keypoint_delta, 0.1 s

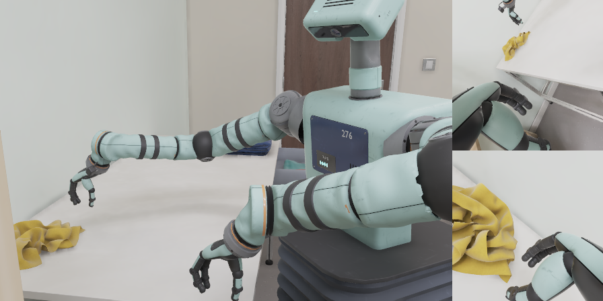R -415 453 1141, 1 100 0, -92 1 40, 41, tips 13 12 104, 18 66 106, 3 66 105. L -12 424 653, 0 100 0, 85 0 -53, 49, tips 12 -9 105, 18 -70 105, 3 -70 105. Base. Camera 1359, 0 25 97, 100 0 0

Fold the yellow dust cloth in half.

R486516516496501496502500508t500500500i500500500m500501500 L500500500504500497496500502t500500500i500499500m500499500 B500500500
